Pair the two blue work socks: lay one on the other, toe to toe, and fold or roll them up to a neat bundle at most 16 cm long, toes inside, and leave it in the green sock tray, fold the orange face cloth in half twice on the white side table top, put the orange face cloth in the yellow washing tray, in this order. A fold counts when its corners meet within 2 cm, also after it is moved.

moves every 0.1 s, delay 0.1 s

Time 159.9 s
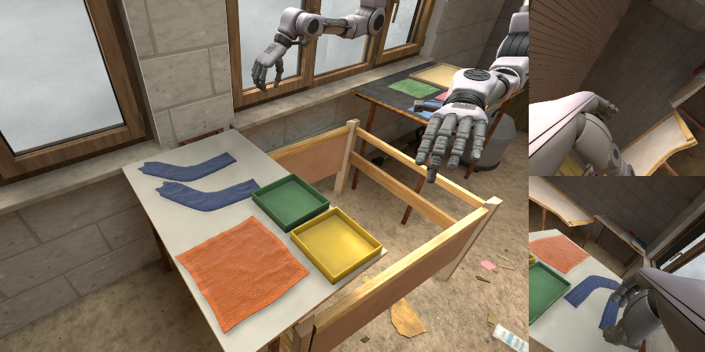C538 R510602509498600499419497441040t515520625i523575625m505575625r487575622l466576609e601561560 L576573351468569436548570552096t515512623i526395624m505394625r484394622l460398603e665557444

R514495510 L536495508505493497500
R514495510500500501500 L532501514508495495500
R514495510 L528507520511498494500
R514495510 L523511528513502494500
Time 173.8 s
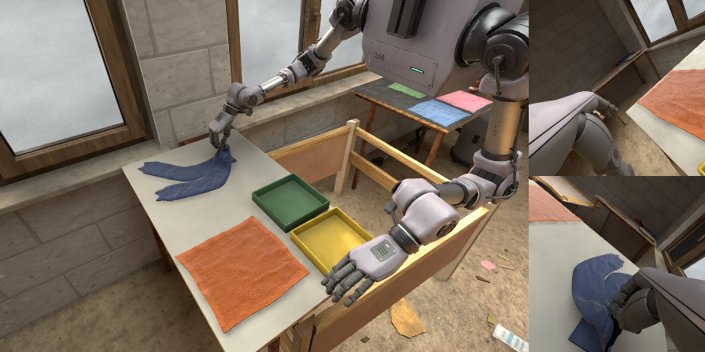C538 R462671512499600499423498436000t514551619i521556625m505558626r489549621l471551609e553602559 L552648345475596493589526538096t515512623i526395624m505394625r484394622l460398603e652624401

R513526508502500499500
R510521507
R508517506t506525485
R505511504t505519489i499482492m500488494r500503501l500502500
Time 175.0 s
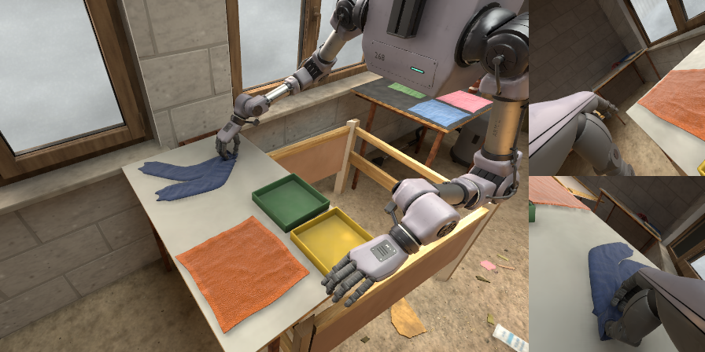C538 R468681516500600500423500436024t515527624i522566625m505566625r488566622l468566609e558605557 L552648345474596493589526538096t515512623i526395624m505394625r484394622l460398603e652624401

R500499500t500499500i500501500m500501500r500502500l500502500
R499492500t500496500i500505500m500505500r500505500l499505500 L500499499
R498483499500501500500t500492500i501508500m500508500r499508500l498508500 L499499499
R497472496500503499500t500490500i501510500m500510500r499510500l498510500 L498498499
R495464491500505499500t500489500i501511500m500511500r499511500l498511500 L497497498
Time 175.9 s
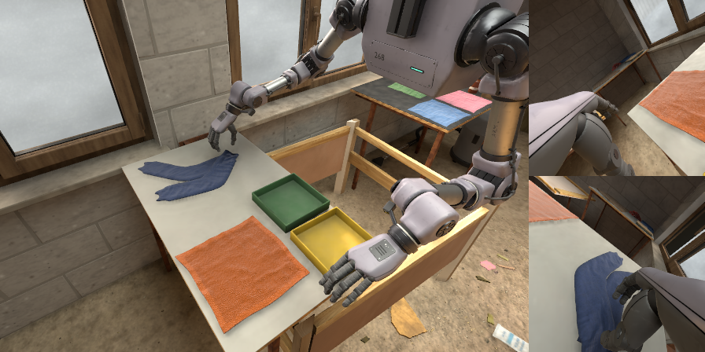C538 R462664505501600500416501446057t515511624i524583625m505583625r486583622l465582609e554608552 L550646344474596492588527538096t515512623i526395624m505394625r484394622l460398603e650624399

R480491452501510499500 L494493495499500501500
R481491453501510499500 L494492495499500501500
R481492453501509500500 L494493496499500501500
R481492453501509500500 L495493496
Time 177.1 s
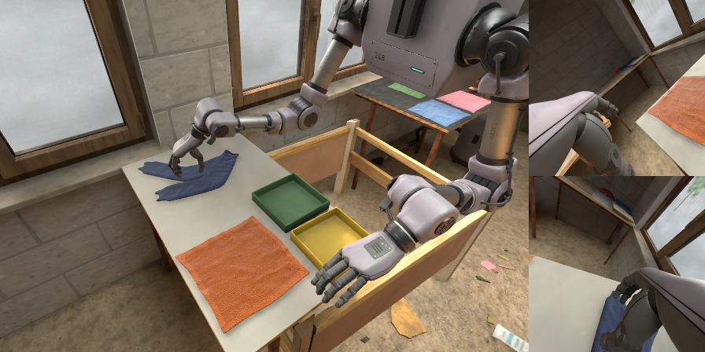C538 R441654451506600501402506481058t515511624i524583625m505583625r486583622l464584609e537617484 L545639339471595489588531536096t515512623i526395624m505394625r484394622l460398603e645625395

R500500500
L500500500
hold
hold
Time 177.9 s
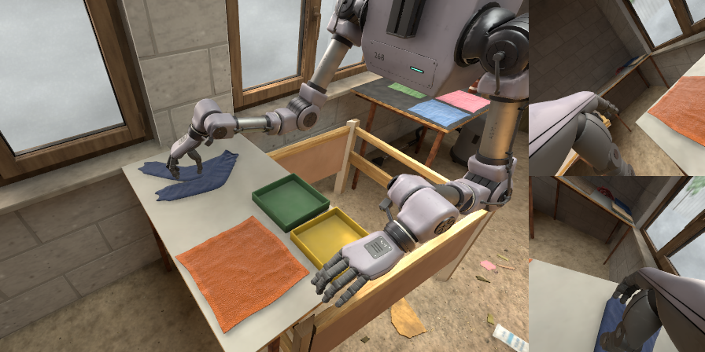C538 R440654450506600501402506481058t515511624i524583625m505583625r486583622l464584609e536617483 L545639340471595489588531537096t515512623i526395624m505394625r484394622l460398603e644625396

B510449525
B511442529
B512440531
B511443530
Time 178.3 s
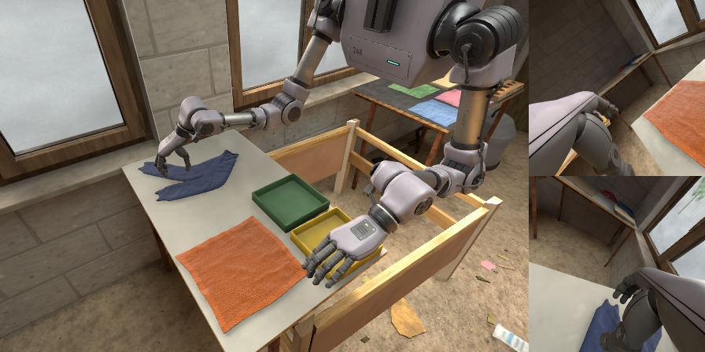C538 R427654454505600501403505474058t515511624i524583625m505583625r486583622l464584609e521617493 L540639351471595487585531543096t515512623i526395624m505394625r484394622l460398603e635625414

B510449527
B507459521
B505471514
B502487507
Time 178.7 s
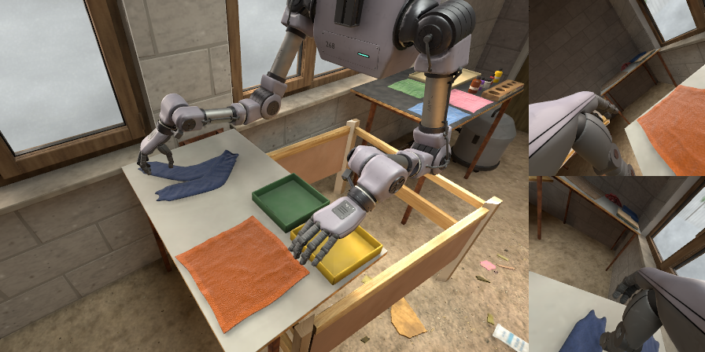C538 R413654457505600502406505467058t515511624i524583625m505583625r486583622l464584609e504617503 L533639363472595485581532549096t515512623i526395624m505394625r484394622l460398603e624625433

hold
hold
hold
hold
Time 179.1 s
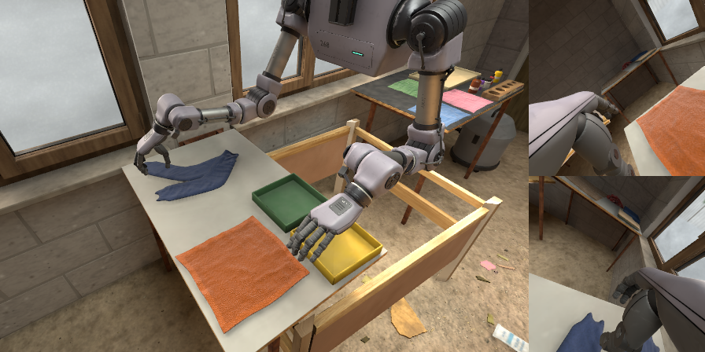C538 R412654456505600501406506466058t515511624i524583625m505583625r486583622l464584609e501617504 L533639364473595484580531550096t515512623i526395624m505394625r484394622l460398603e622625436

hold
hold
hold
R500504500e500504500 L500504500e500504500
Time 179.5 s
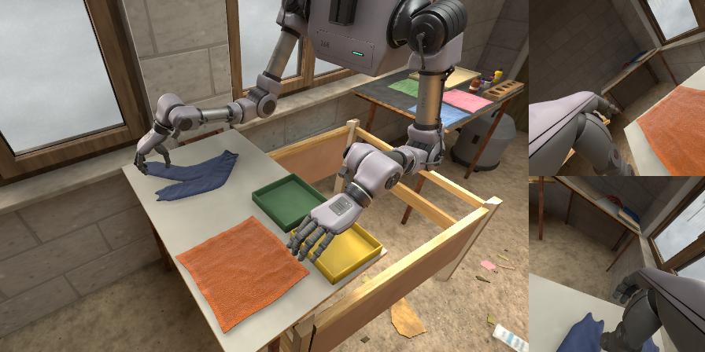C538 R411654456505600502406505466058t515511624i524583625m505583625r486583622l464584609e501617504 L533639364473595484580531550096t515512623i526395624m505394625r484394622l460398603e622625436

R500512500e500512500 L500512500e500512500
R500519500e500519500 L500519500e500519500
R500520500e500521500 L500520500e500521500
R500517500e500519500 L500517500e500519500
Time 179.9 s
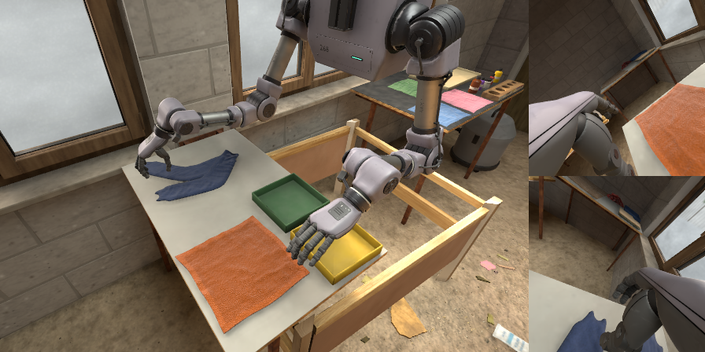C538 R411660456505600502406505466058t515511624i524583625m505583625r486583622l464584609e501623504 L533645365473595484580531550096t515512623i526395624m505394625r484394622l460398603e622632436

R500510500e500511500 L500510500e500511500
L500503500
hold
hold
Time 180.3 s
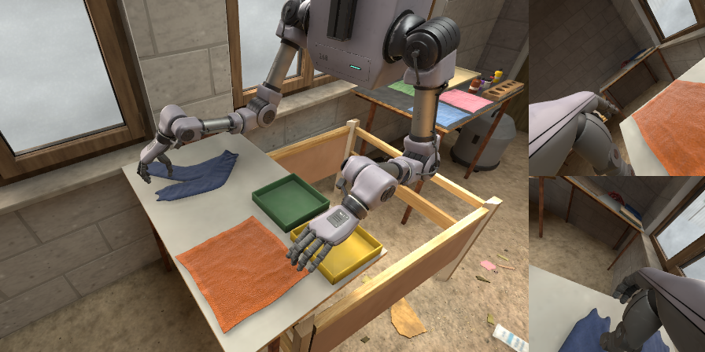C538 R411664456505600502406505466058t515511624i524583625m505583625r486583622l464584609e501626504 L533648365473595484580531550096t515512623i526395624m505394625r484394622l460398603e622634436

hold
R500509501500501500500
R499519502500502500500
R498530502500503500500
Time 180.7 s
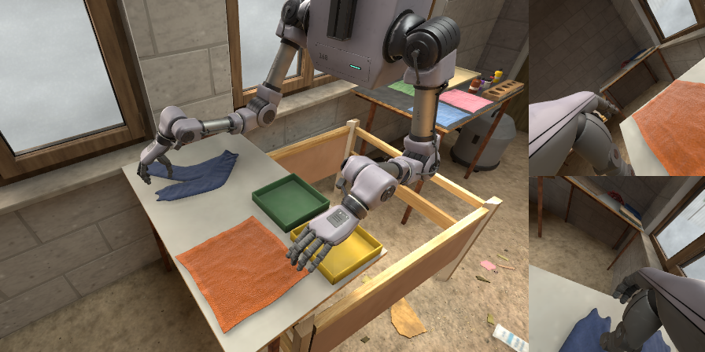C538 R411666457505600502406505467058t515511624i524583625m505583625r486583622l464584609e501626504 L533648365473595484580531550096t515512623i526395624m505394625r484394622l460398603e622634436

R498535502500503500500
R499535501
R499529501
R499521500
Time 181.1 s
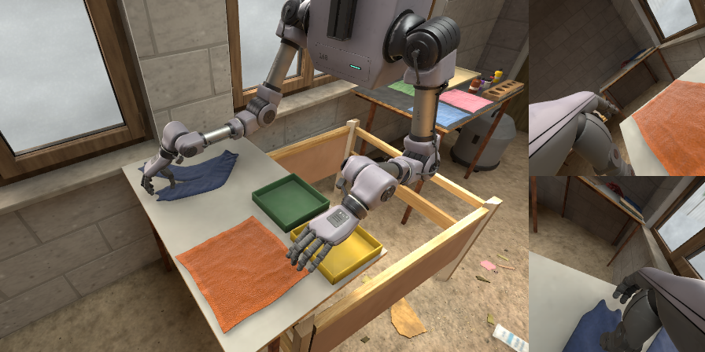C538 R411680457506600502405506469058t515511624i524583625m505583625r486583622l464584609e501626504 L533648365473595484580531550096t515512623i526395624m505394625r484394622l460398603e622634436

R500514500t500503500i500498500m500498500r500498500l501497500
R501507500t500504500m500499500r500497500
R503504501t501514499i500494500m500497500r501494500l501494500
R505504502t502526496i499488499m500494500r501494500
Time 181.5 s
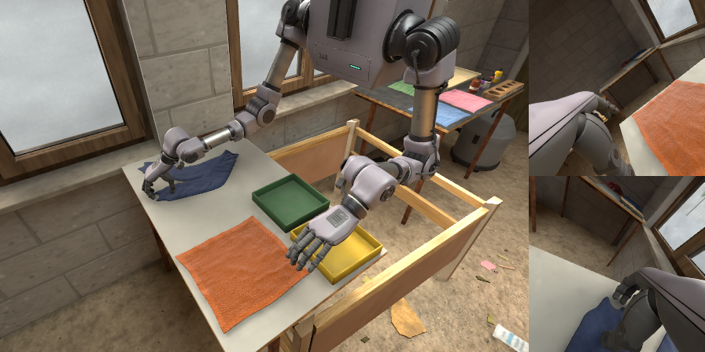C538 R410684457505600501405505470053t515514624i524581625m505581625r486581622l465581609e501626504 L532648365473595484580531550096t515512623i526395624m505394625r484394622l460398603e622634436

R506504502t502528493i499484498m500492499r500495500l501496500
R506504502t503531489i498479496m500487498r501494500l501495500
R505503501t501519493i499485497m500488498r501492500l502492500
R504502501i499490498m500490499r501491500l502492500
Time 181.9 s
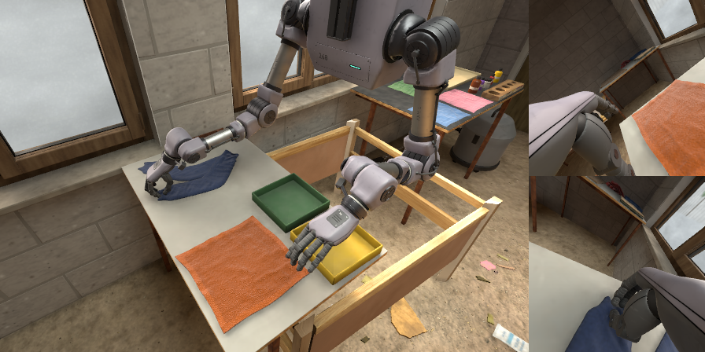C538 R411685458505600501405505470000t518550615i522560622m505568623r487572622l467573609e502627505 L533648365473595484580531550096t515512623i526395624m505394625r484394622l460398603e622634436

R504501501t499501501m500493500r501491500l502491500
R504501501t500498503i500496500r501493500l501493500
R503501501t500500502i500496500m500497501r500495500l501495500
R503501501t500502500i500495499m500497500r500496500l501496500
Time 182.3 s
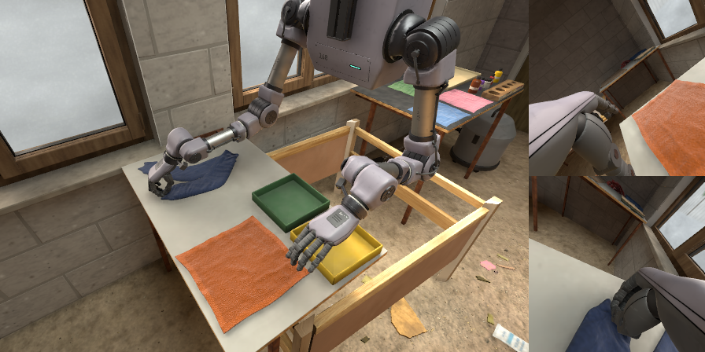C538 R413685458505600501405505470000t517549618i521558623m505562623r488563622l468563609e503627505 L533648365473595484580531550096t515512623i526395624m505394625r484394622l460398603e622634436

R503501501t501506498i499493498m500496500r500496499l501496500
R504501501t502511495i499489497m500494499r500496499l501496500
R504501501t502514492i499487495m500494498
R504502501t503518490i499484494m500493498r500497500l500498500
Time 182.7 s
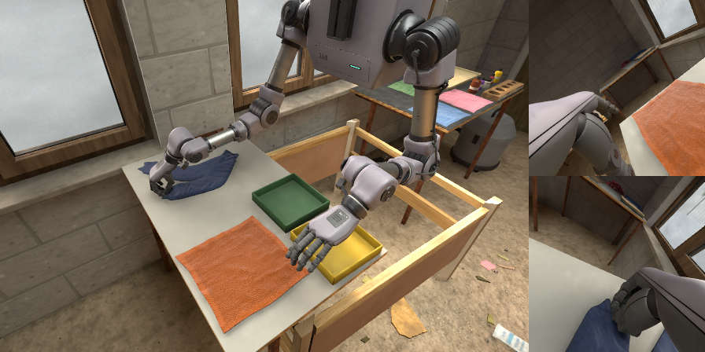C538 R414684458505600501405505470000t516552617i521558624m505556623r488558621l469559609e504628506 L532648365473595484580531550096t515512623i526395624m505394625r484394622l460398603e622634436

R504502501t504518490i499482493m500494498r500497500l500498500
R504502501t504518489m500494498l500498500
R504502501t504519489i498481492m500493498r500497500l501497500
Rt504520488i498480491m500493497
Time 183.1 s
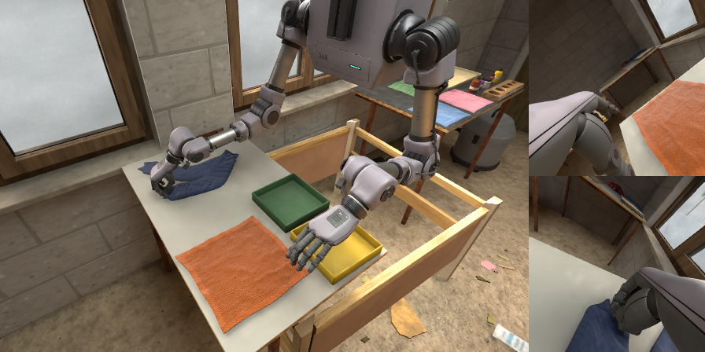C538 R414684458505600501405505470000t516553617i521557624m505555623r488555621l470557609e505628506 L532648365473595484580531550096t515512623i526395624m505394625r484394622l460398603e622634436

Rm500493497r500498500
Rm500493497r500498500l500498500
R502501501t504520487
R504497502
R506490502
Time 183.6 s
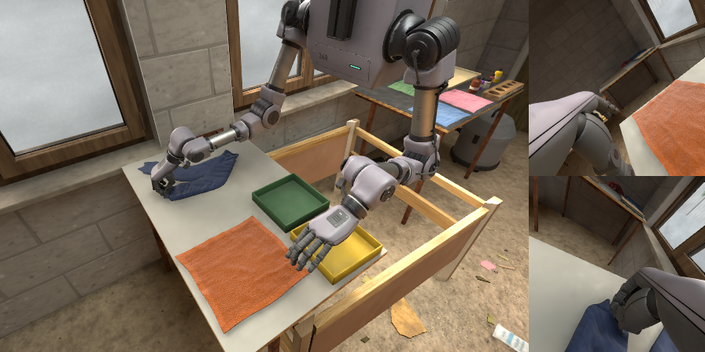C538 R415684459505600501405505470000t515553618i521557624m505555623r489553621l471554609e506629507 L533648365473595484580531550096t515512623i526395624m505394625r484394622l460398603e622634436

R508482502i498480491m500492497
R509477503
R509479503t505521487
R507485502i498479491m500492496r500499500
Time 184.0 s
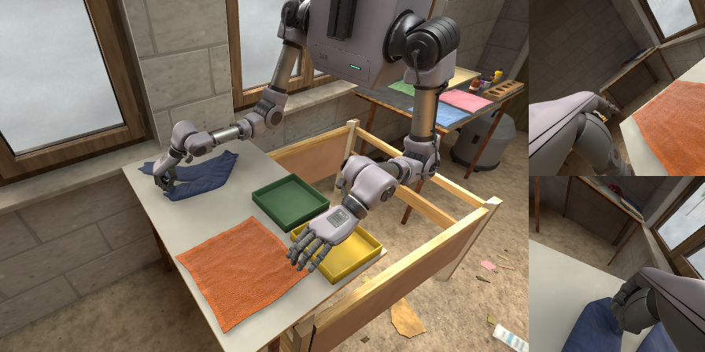C538 R418678460505600501405505470000t515553618i521557625m505554624r489552621l471554609e509630508 L533648365473595484580531550096t515512623i526395624m505394625r484394622l460398603e622634436

R503492501t500486507i500501501m500501502l500499500
Rt500490507i500497501m500498502r500496500l501495500
Rt500491505i500495500m500497501r500497500l501497500
R500500500t499493502i500496499m500501500r500504500l499503500
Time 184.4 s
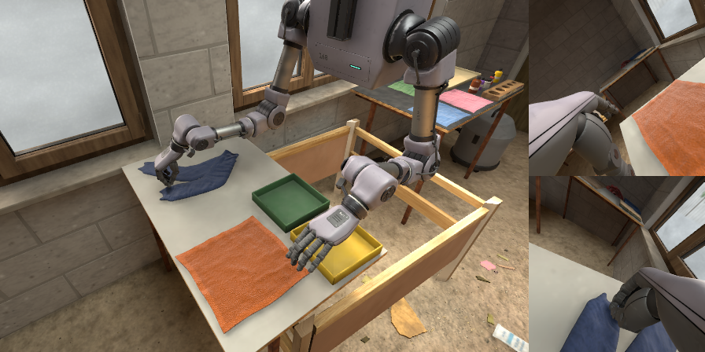C538 R420674460505600501405506470000t515545624i521557626m505553626r489550622l471551610e510630508 L533648365473595484580531550096t515512623i526395624m505394625r484394622l460398603e622634436

R499500500t500492500i500502499m500505499r499508500l499507500
R498500499t500489500i501508500m500509500l498510500
R496500499t500488500i501511500m500511500r499509500l498511500
R495500498t500488500i501511500m500511500r499509500l497513500
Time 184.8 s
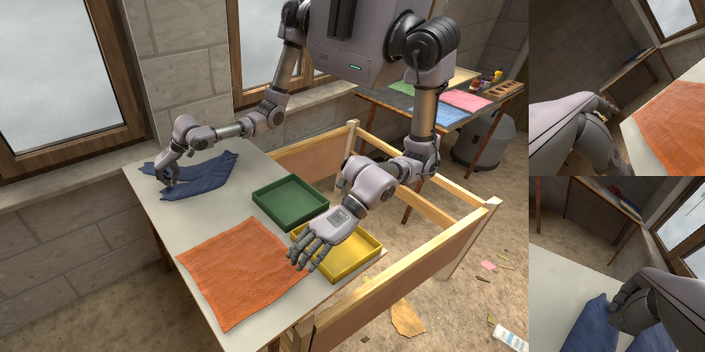C538 R419674460505600502405506470009t515535624i522560625m505559625r488557621l470559609e509630508 L533648365473595484580531550096t515512623i526395624m505394625r484394622l460398603e622634436

R494500498t500488500i501511500m500511500r499510500
R493501498t500488500i501511500m500511500r499511500l498510500
R493501498t500488500i501511500m500511500r499512500l498511500
R494501498t500489500i501511500m500511500r499513500l498510500
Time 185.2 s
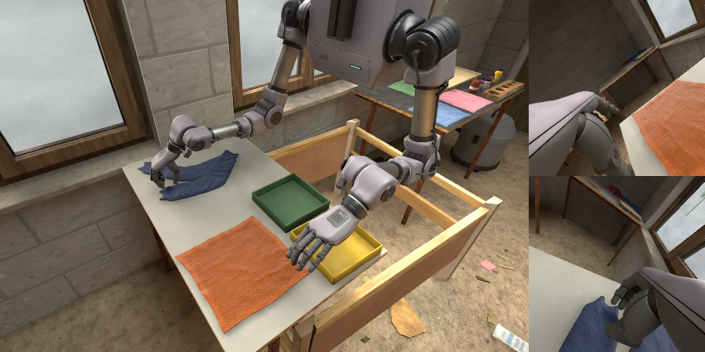C538 R417674459505600502405506470038t515521624i523573625m505573625r487570621l467572609e507629507 L533648365473595484580531550096t515512623i526395624m505394625r484394622l460398603e622634436

R494500497t500492500i501508500m500508500r499511500l498509500
R494500497t500495500m500505500
R493500498
R493500498
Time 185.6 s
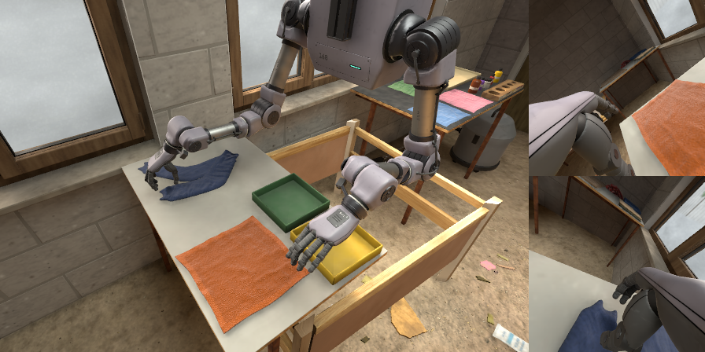C538 R414674458505600501405506470057t515511624i524583625m505583625r486583621l464583610e504628506 L533648365473595484580531550096t515512623i526395624m505394625r484394622l460398603e622634436

R494501498r500501500
R494501498
R495501499
R496500499
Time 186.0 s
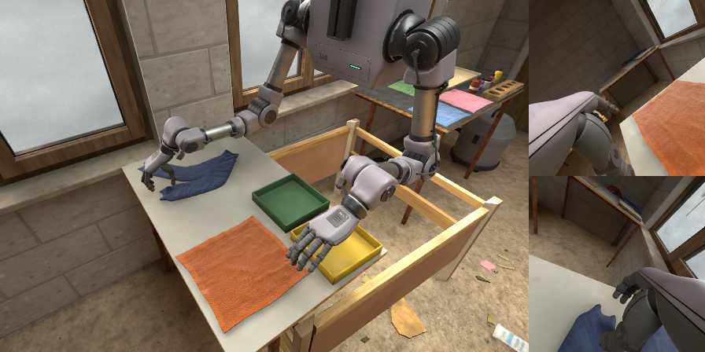C538 R411675458506600502405506470058t515510624i524583625m505583625r486583621l464584610e502627505 L533648365473595484580531550096t515512623i526395624m505394625r484394622l460398603e622634436

R497499499
hold
R500500500
hold
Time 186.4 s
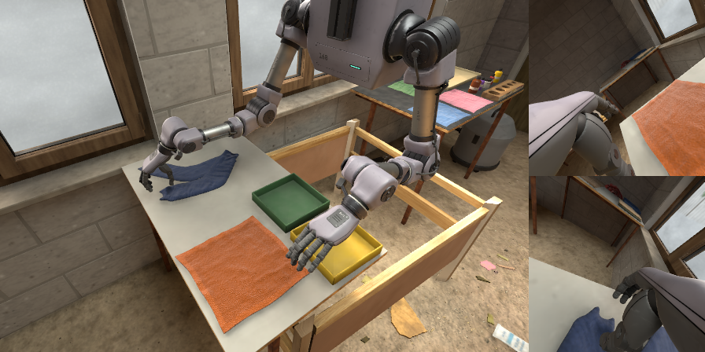C538 R410674457505600502405506470058t515510624i524583625m505583625r486584621l464584610e501626504 L533648365473595484580531550096t515512623i526395624m505394625r484394622l460398603e622634436

Ri500501500l500501500
R505504501500499500500t500497500i500503500m500503500r500503500l499503500
R511510503500497501500
R513517504500497501500
R509523503500498500500
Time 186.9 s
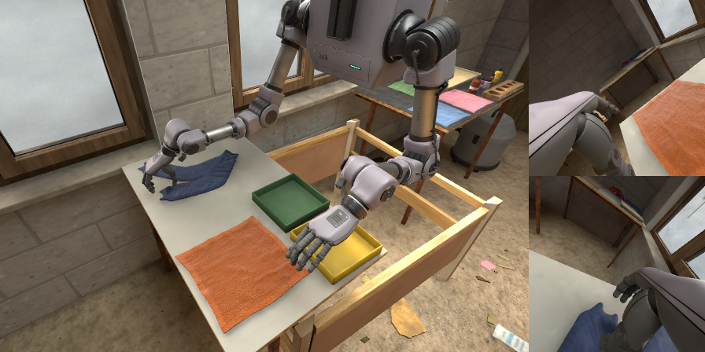C538 R413677458504600502406505467063t515508624i524586625m505586625r486586621l464587609e503627506 L533648365473595484580531550096t515512623i526395624m505394625r484394622l460398603e622634436

R503521501
R500516500t500501500i500499500m500499500r500499500
R501509500t500502500m500499500r500497500l501497500
R503506501t501511500i500495500m500498500r501493500l501493500
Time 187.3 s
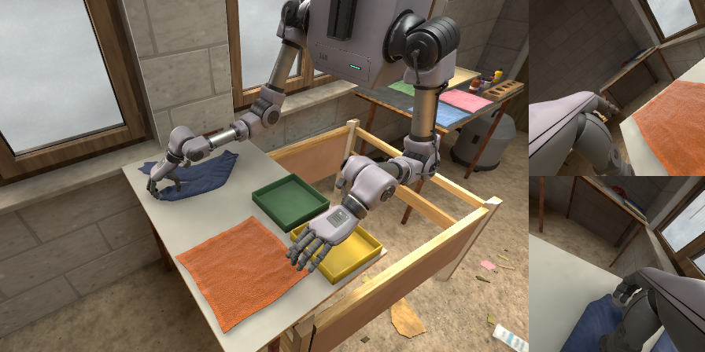C538 R414684458504600501406504466062t515508624i524584625m505584625r486586621l464587610e505628507 L533648365473595484580531550096t515512623i526395624m505394625r484394622l460398603e622634436

R505506502t501523498i499490500m500495500
R506505502t502534493i499482498m500491499r500495500l501496500
R507505502t502532491i498479497m500488499r500495500l501496500
R506505502t503527489i498477495m500486498r501493500l501493500
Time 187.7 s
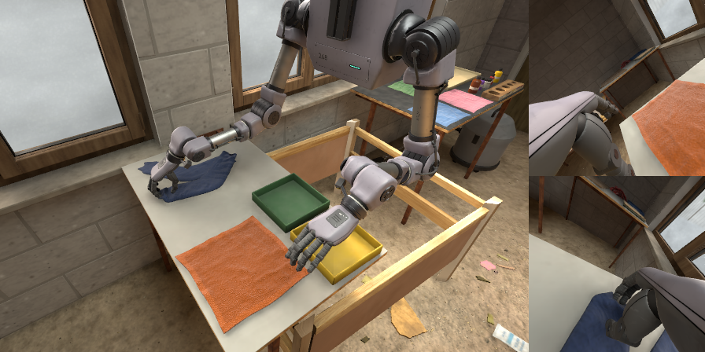C538 R415684458503600501406503466025t516535621i523573624m505578624r486579621l465579610e506629507 L532648364473595484580531550096t515512623i526395624m505394625r484394622l460398603e622634436

R505504502t501513495i499486497m500488499r501491500l502491500
R505503502t500499502i500495500r501489500l502490500
Rt499493504i500497500m500497501r501491500l502491500
R505503501t499491505i500498501r501493500l501493500
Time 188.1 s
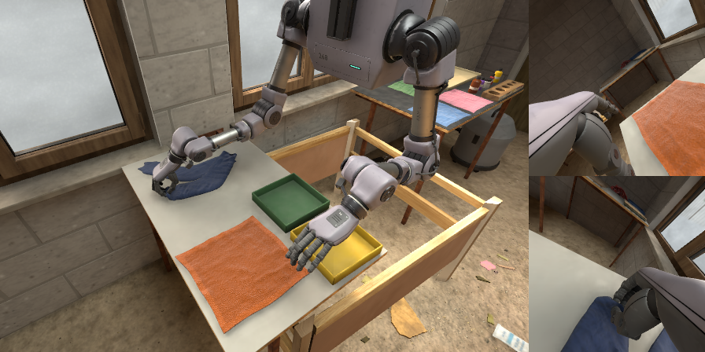C538 R416685459504600501406504466002t517546618i522561623m505565623r488566622l468567610e507629508 L532648365473595484580531550096t515512623i526395624m505394625r484394622l460398603e622634436

R505503502t499491504i500500501m500499501r500495500l501495500
R506503502t499494503
Rt500505499i500496499m500497500r500497500l500498500
R506504502t501513495i499491498m500495499l500498500
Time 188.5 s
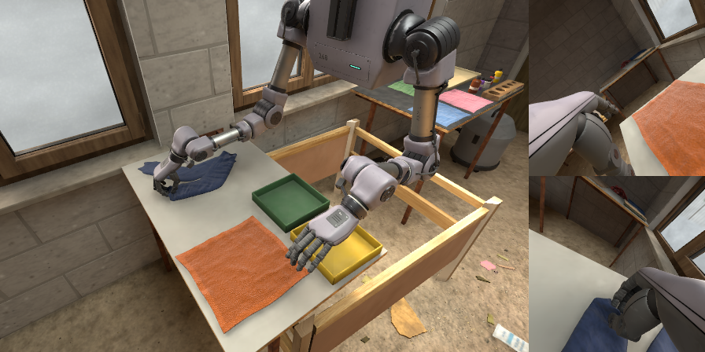C538 R417684459504600501406504466009t516539622i522562624m505564624r488561622l469562610e508630508 L532648365473595484580531550096t515512623i526395624m505394625r484394622l460398603e622634436

R506504502t503524488i499485495m500492498r500498500
R505503501t504525486i499484494m500491497r500498500l500498500
R505503501t504524486i499483493r500498500l500498500
R506504502i498482493m500493498r500497500l501497500
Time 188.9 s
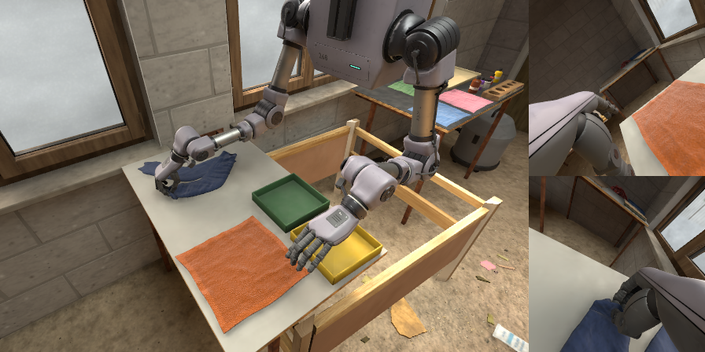C538 R418685460504600501406504466000t515547619i522559624m505558623r488559622l469560610e509630508 L532648365473595484580531550096t515512623i526395624m505394625r484394622l460398603e622634436

R506504502t505523487i498481493
R506504502i498480492m500492497r500498500l500498500
Rt505524487m500491497r500498500l500498500
Rt505524486i498479492r500498500l500498500
